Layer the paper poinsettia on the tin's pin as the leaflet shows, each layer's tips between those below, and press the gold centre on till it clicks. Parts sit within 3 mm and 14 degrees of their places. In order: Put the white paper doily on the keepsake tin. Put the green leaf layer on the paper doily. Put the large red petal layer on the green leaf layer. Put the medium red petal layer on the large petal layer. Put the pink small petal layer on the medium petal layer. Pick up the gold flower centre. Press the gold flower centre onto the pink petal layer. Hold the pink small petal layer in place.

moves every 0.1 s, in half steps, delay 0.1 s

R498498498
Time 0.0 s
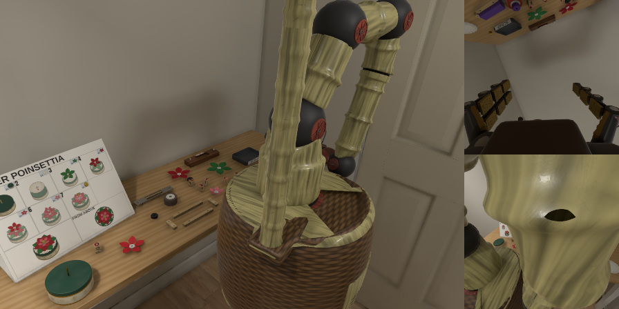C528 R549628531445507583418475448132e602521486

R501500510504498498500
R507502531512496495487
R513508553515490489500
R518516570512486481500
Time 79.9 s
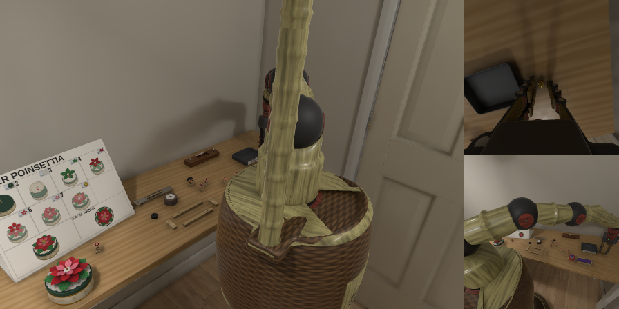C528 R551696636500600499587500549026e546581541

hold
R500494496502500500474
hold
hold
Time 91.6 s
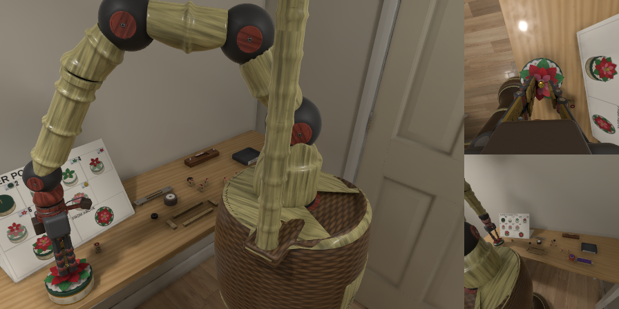C528 R394677420500600499439500579029e454521424

R506482503
R508458503
R514434501500510500500
R526420500500522500500
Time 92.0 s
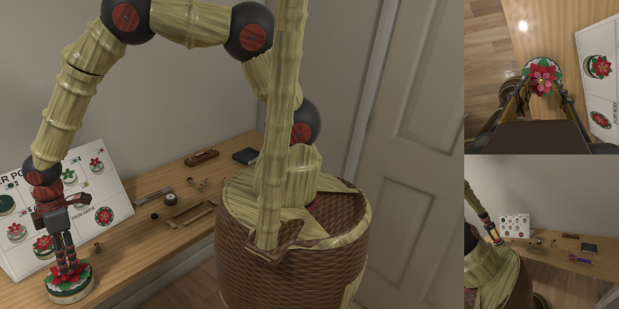C528 R395672420500600499440500580052e456518425

R528428501499528506500
R522450500498524518500
R514468501496518526500
R510478501495514532500
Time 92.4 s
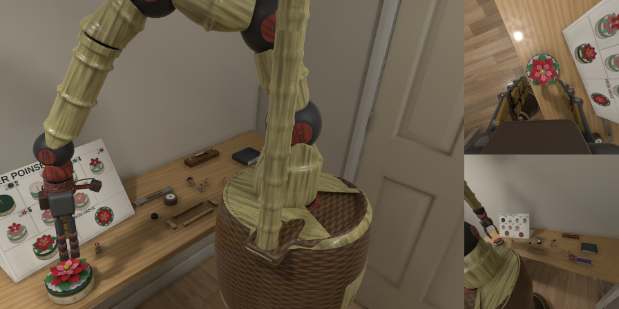C528 R400659420490600499455496589069e466505425

R506482503495510536500
R508482503495506536500
R508480503495504538500
R508480501495504538500
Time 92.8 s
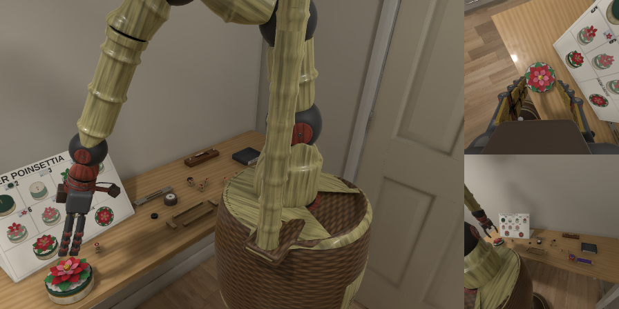C528 R401655421464593497464489593069e477500426

R508482501495504538500e520504502
R506480503495502538500e510506501
R508478503497500532500
R510474503498500526500
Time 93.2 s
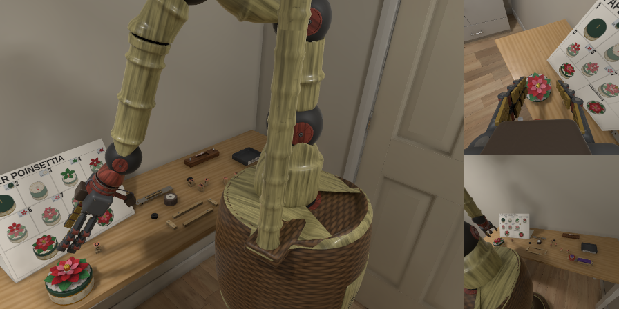C528 R402651421440580496470483594069e483499426

R510480501499502516500
R506488501
hold
hold
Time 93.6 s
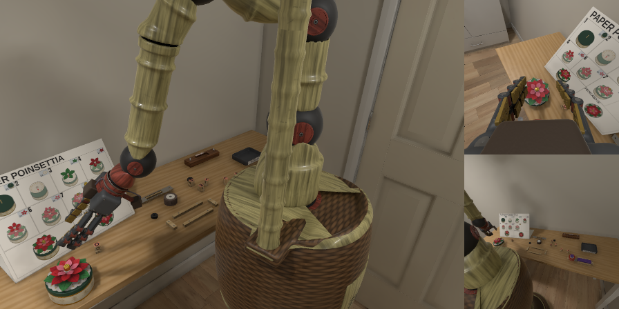C528 R403648421432573496473480594069e485499426

hold
hold
hold
hold
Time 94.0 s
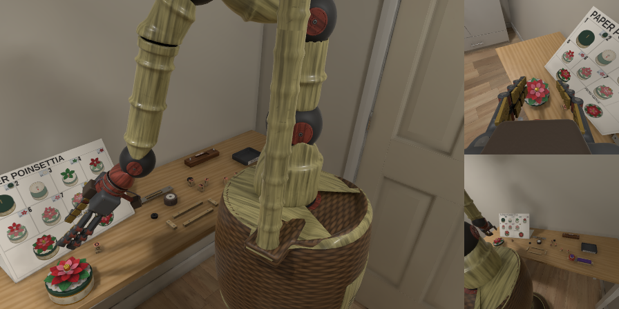C528 R403649421432573496473480594069e485499426

hold
hold
hold
hold
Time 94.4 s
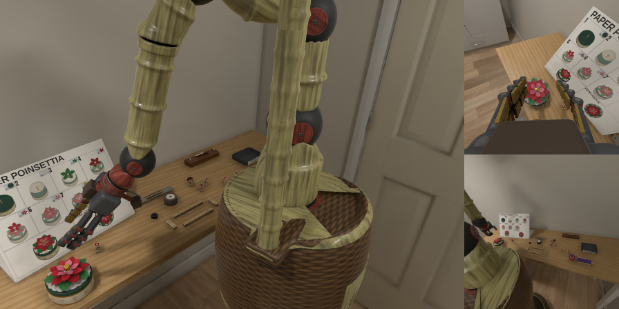C528 R403649421432573496473480594069e485499426

hold
hold
hold
hold
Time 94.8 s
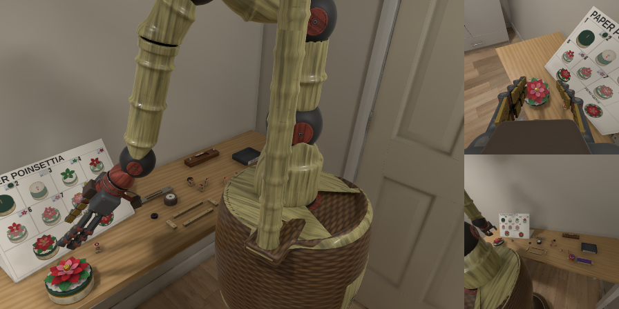C528 R403649421432573496473480594069e485499426

done
